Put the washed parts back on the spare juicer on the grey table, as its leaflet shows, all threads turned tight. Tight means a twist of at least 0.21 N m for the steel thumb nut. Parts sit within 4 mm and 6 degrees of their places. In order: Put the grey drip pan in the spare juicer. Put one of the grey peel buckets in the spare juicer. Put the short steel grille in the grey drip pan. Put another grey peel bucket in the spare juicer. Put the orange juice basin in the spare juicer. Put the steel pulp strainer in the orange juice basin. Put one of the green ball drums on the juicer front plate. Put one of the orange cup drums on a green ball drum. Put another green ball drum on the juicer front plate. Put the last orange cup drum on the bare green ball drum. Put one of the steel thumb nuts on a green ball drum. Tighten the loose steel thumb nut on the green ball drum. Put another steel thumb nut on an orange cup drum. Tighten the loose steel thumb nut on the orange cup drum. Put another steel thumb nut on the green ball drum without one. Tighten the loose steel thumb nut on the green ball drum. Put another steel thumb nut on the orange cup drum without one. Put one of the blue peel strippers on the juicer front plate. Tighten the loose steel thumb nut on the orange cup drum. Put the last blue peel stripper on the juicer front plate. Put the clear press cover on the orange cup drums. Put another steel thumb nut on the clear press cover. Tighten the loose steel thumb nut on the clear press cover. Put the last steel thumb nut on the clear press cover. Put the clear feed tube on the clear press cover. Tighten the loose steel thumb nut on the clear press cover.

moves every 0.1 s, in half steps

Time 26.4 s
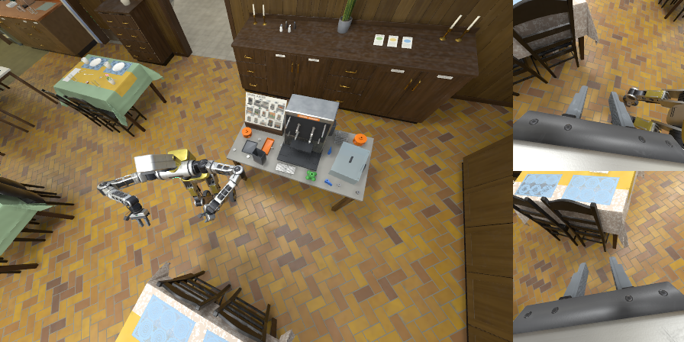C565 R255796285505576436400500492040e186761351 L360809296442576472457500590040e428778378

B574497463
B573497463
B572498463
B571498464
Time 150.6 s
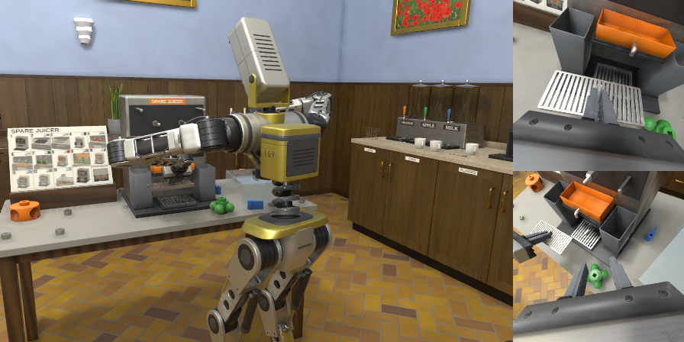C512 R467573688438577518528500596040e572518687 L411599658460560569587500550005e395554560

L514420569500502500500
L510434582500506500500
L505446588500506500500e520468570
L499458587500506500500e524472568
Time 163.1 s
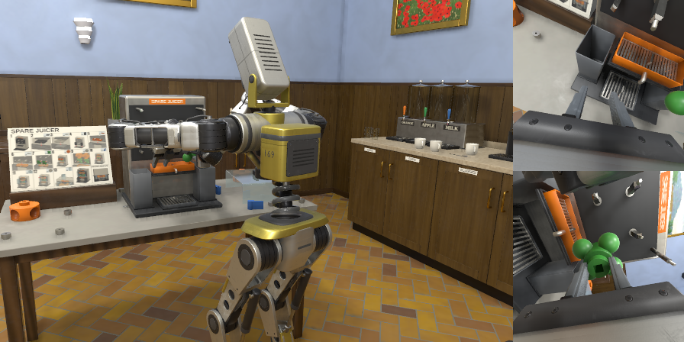C512 R432572679454505589497400505037e497516662 L398585658459577549577500564040e394541564

R473482530515500508500e499522508
R481492534508500503500e506520515
R488498527e508516515
R494500513
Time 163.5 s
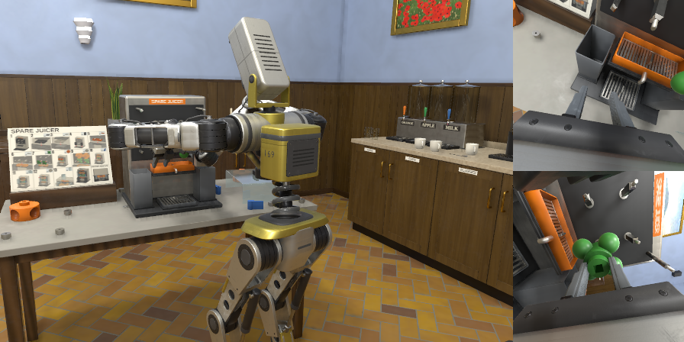C512 R428571686454500589500400500037e497521665 L398585658459577549577500564040e394542564

hold
hold
R500498502
R497498504
R497496506502500502500
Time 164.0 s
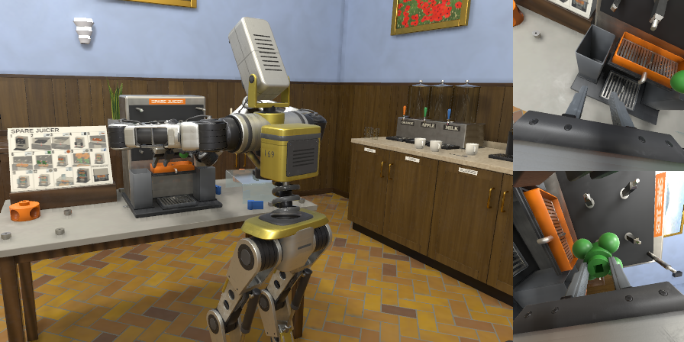C512 R428571686454500589500400500037e498521665 L398585658459577549577500564040e394542564

R497496508
R494498511
R494498515e506512511
R491500517e510516516
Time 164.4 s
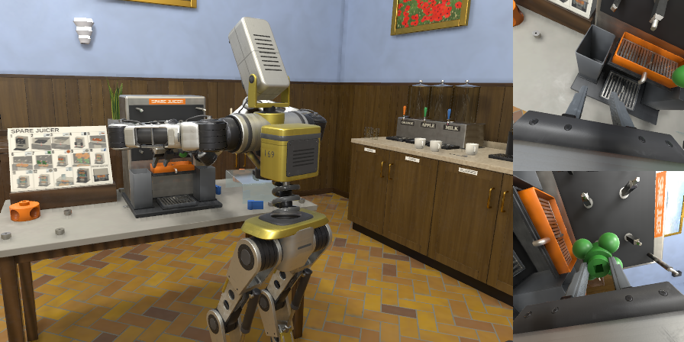C512 R427570689454499589500400500037e498522666 L398585658459577549577500564040e394542564

R491500519e508516513
R491498519e508510511
R491498519e508512511
R489500517e507512509
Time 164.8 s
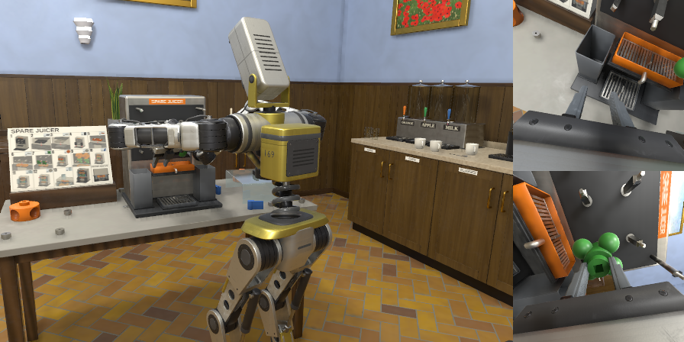C512 R425570693454500589500400500037e500525669 L398585658459577549577500564040e394542564

R492498515e507512509
R492498511e507514509
R495498507e507514509
R497498504
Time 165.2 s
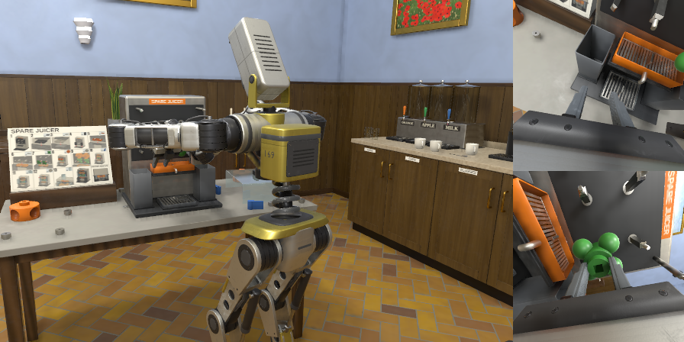C512 R423570696454500589500400500037e502528671 L398585658459577549577500564040e394542564

hold
hold
R495498507
R489498517
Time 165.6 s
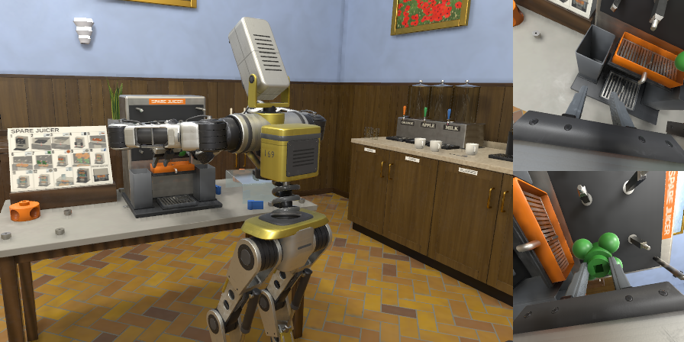C512 R423570697454500589500400500037e502529671 L398585658459577549577500564040e394542564

R484498528e507512507
R481498536e508526511
R480498538e503522507
R481498534e500508500
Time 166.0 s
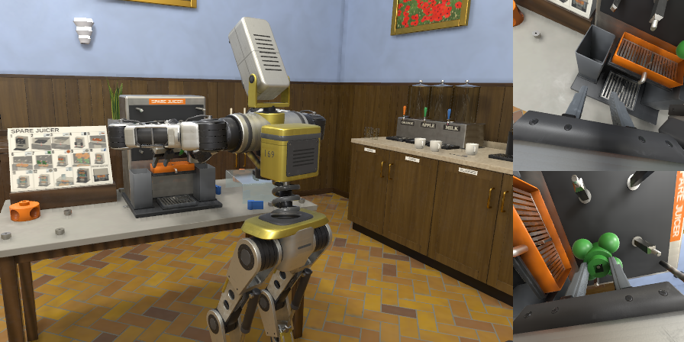C512 R419570704454500589500400500037e503532673 L398585658459577549577500564040e394541564

R487498522
R492498513
R495498507
R495498505
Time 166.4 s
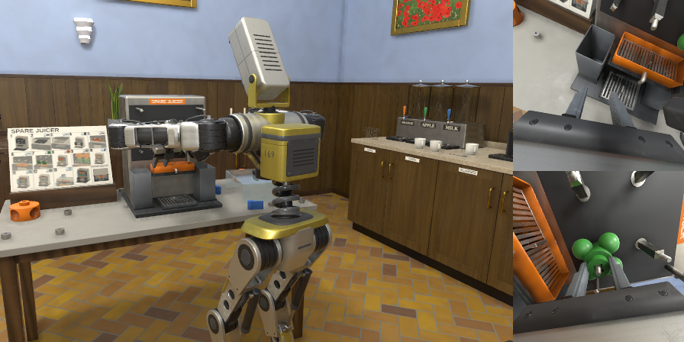C512 R417570708454500589500400500037e503533672 L398585658459577549577500564040e394542564

hold
hold
hold
R498500502500500500523
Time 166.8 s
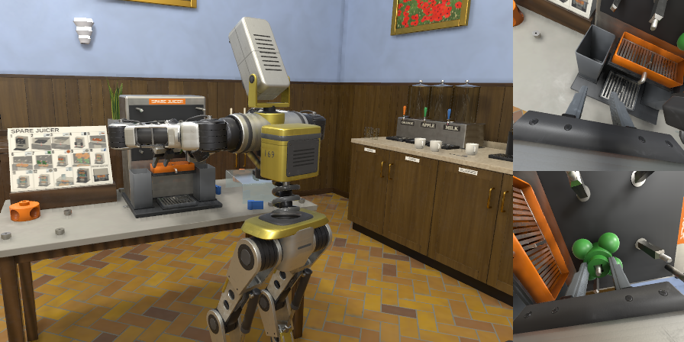C512 R417570708454500589500400500038e503533672 L398585658459577549577500564040e394542564

hold
hold
R500502500
R505500493 L505496497500506500500
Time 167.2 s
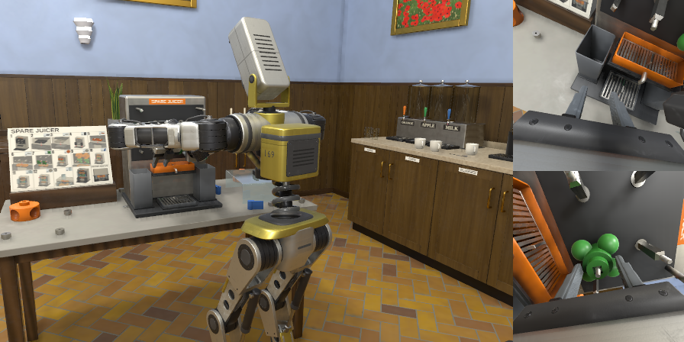C512 R417570708454500589500400500060e502533672 L398585658460577550577500563040e394542564

R511500479 L512490488498516500500
R521500465498500502500 L526478476498528500500
R536502451495500505500 L540468463498542498500
R549506455484500510500e527484520 L547462456498552498500
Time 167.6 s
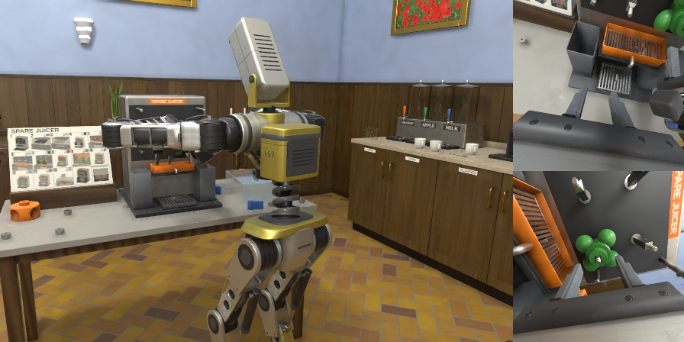C512 R423571699454502589503400503060e504532674 L405579652474578557591500542040e393540556

R562512475467498519500e547488535 L549460455500556500500
R574516495453500529500e572496549 L544466460502548500500
R582520506442504534500e591502554 L532474472502536500500
R583524510438508535500e604510552 L518484485502522500500
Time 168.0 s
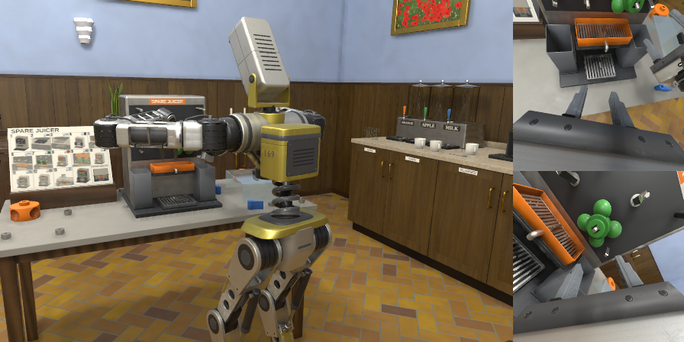C512 R439574698452524584524411539060e519530684 L413572644493577564599501511040e392537543

R585524511438512533500e611514545 L507494493
R585524511439516531500e608516532
R586522509439518531500e612518523
R586522509439522529500e615512515
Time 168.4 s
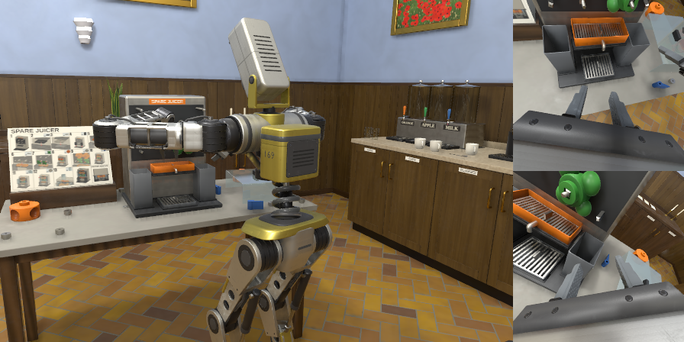C512 R458579700453550573549446568060e543534691 L414572644494577564600500509040e392537541

R586520509439526527500
R584522506440530523500
R584522506441532520500
R572516507451528515500
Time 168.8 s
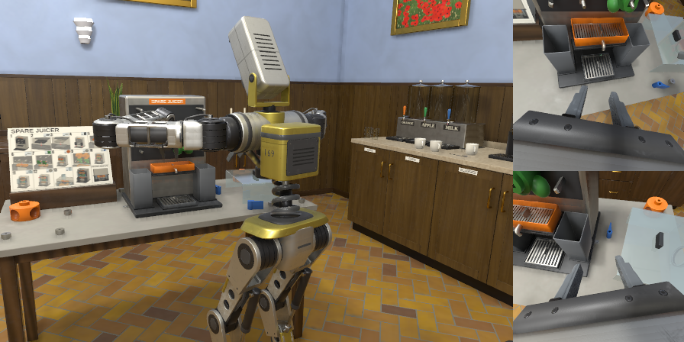C512 R477584701457571556571488569060e567536690 L414572644494577564600500509040e392537541

R552512504464522511500
R530508502479514505500
R512502502492506501500 L500500500
hold
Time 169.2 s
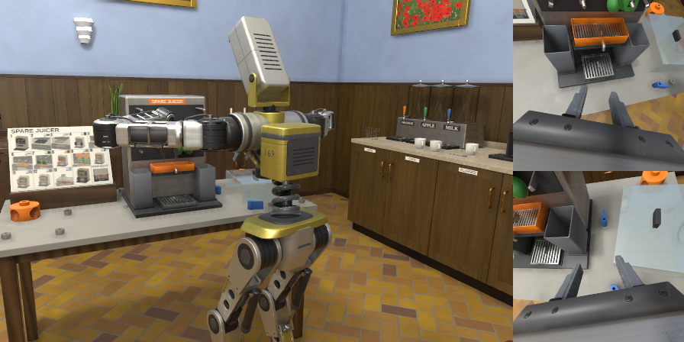C512 R482585701459577549577500564060e575537688 L414572644494577564600500509040e392537541

hold
hold
B500500502
B499500510
B498500520
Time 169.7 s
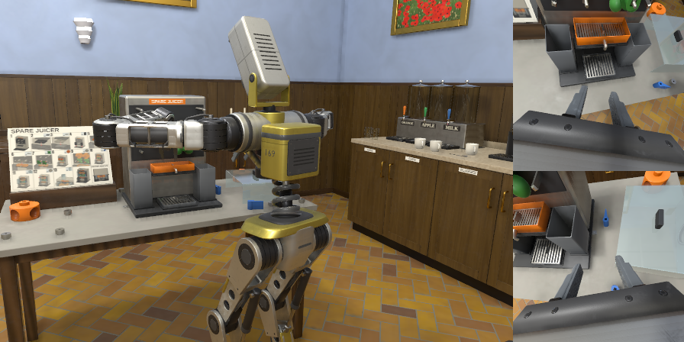C512 R480585701458577549576500565060e574537689 L412572642493577564599500511040e393537540

B497500531
R498500498 L498500498 B496500541
B495500550
B495500558
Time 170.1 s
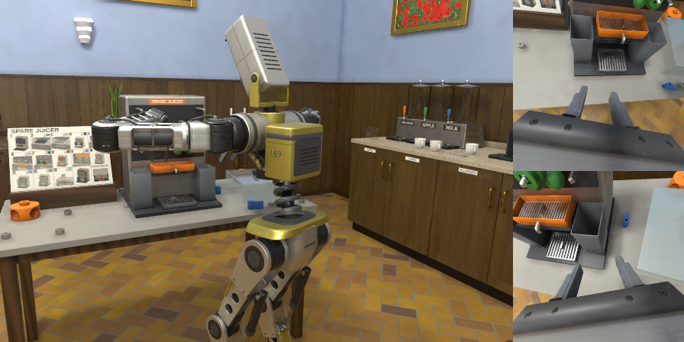C512 R464585693452577543566500575060e560537693 L405572625484577562597500524040e399537523

R498500500 B494499565
B493499570
L500500498 B493500574
B493500576
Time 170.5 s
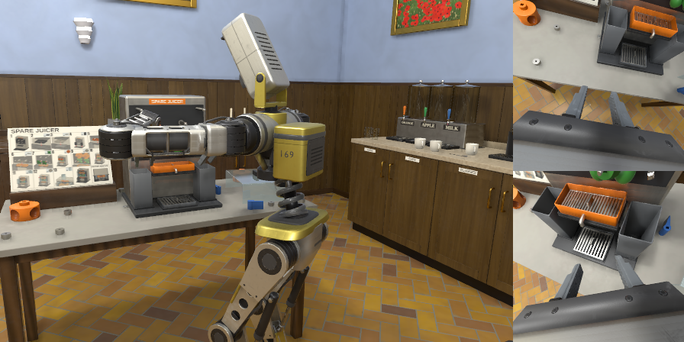C512 R441585676444577531548500588060e535537698 L398572597471577557589500545040e414537497

B493499577
B493499577
B493500576
B493500572
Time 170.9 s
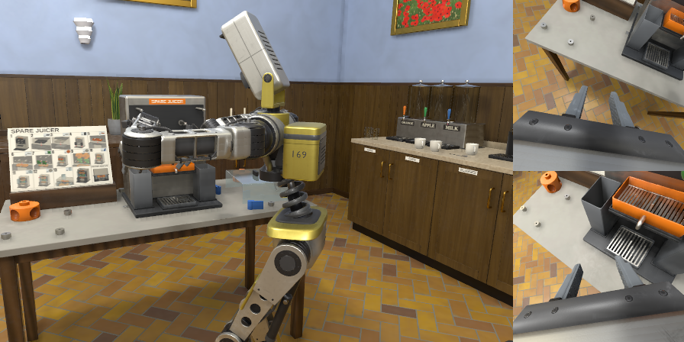C512 R421585653438577517527500596060e508537696 L398572566458577549576500565040e437537473

B493500567
B494499561
B495499553
B496500545
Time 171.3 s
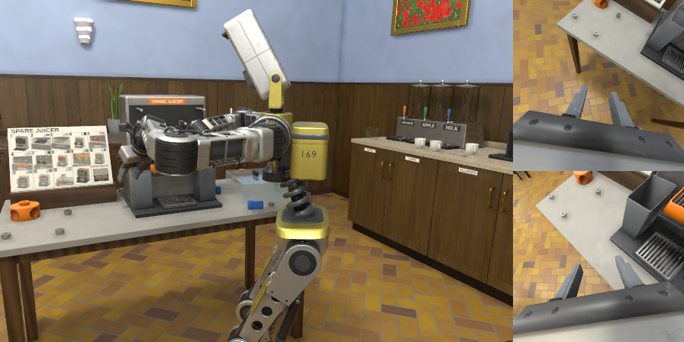C512 R410585633436577506509500600060e486537690 L403572544450577541564500577040e459537457

R502500502 L500500502 B497500536
B498500526
B498500515
R500500502 L497500504
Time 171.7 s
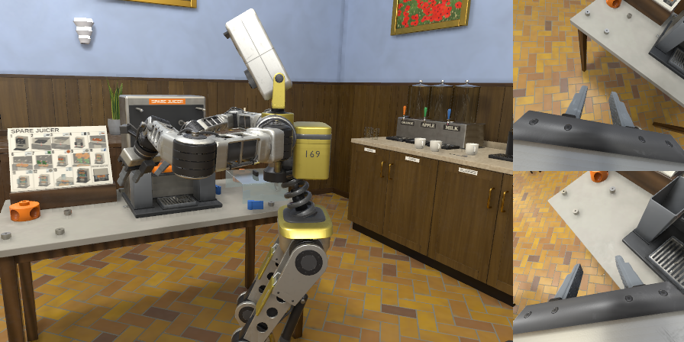C512 R407585625436577501502500600060e477537687 L406572535448577537558500581040e470537452

B497500503
B493500507
B488500514
B483500519
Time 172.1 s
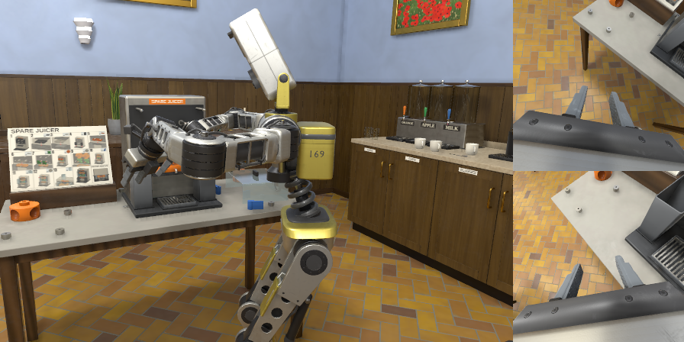C512 R409585621436577499499500600060e478537686 L410572532447577536556500583040e475537451

B478499524
L502498498 B473499529
B469499534
B465499538
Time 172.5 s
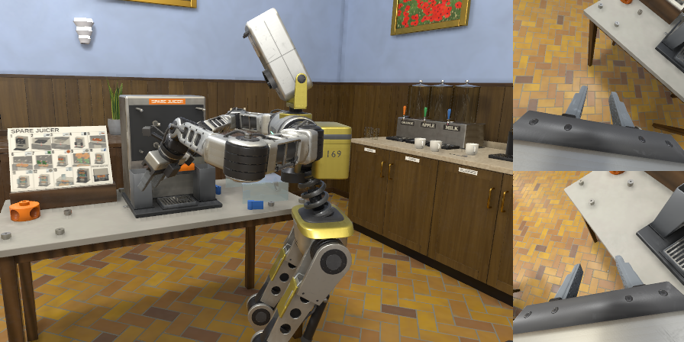C512 R417585610436577494490500599060e479537681 L427572521443577530548500588040e497537447

R500500498 B461499543
B457498547
B453498551
B450497555
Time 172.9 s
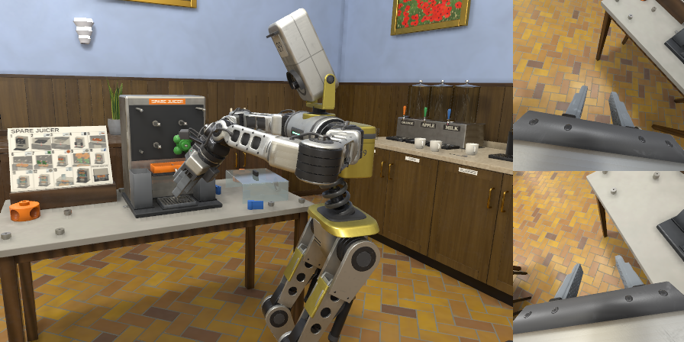C512 R431585594438577484475500597060e482537674 L454572508439577522534500594040e533537445

L502500498 B447497559
B443497563
B440497566
B438496568
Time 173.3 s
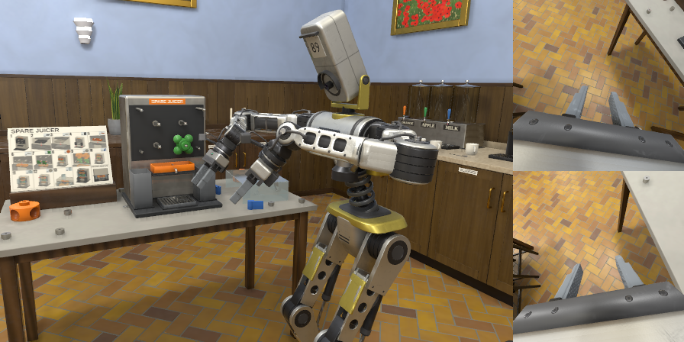C512 R454585576442577472457500590060e487537665 L493572496436577509515500599040e582537450

R500500500 B436495571
B433495573
B431495576
B430495577
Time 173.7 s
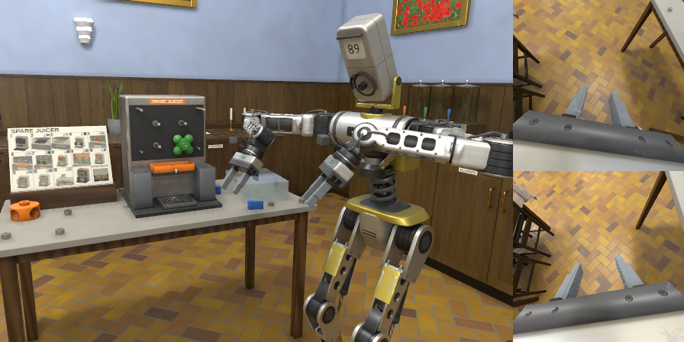C512 R483585562450577460437500578060e496537656 L540572493436577495492500600040e636537467

R500500500 B429495579
B428495580
B427495580
B426495580
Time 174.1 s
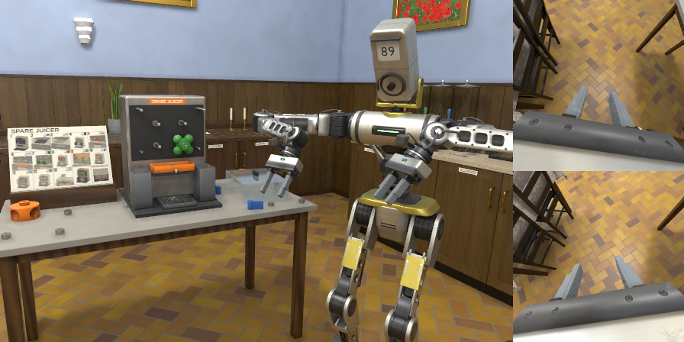C512 R518585554461577449420500560060e507537648 L590572501439577479468500595040e689537500

B426494581
B427494581
B427495580
B428495579
